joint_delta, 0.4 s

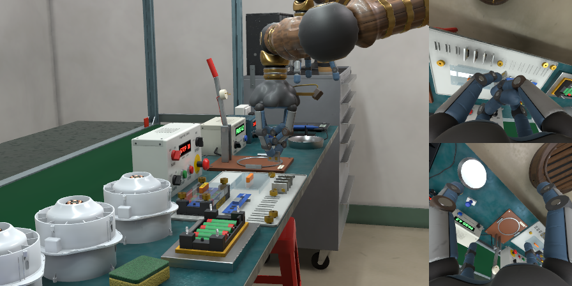R joints 64 89 -84 112 91 -96 -42, 621 -349 275, 0 0 -100, 0 100 0, 195, tips 0 -110 179, 109 0 179, 0 109 179, -109 0 179. L joints 45 78 -96 114 75 -94 41, 604 176 126, 0 9 -100, -88 47 4, 0, tips 0 -16 153, 10 1 179, 0 25 112, -11 0 179. Torso joints 291. Base. Camera 272 1627 426, 32 -93 -18, -95 -32 -3

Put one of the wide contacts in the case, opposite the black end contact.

R499500500500500500500500t500500500m500500500r500500500 L613524482503510540227500t500498500i493501496m500501500r507499496 B500500500
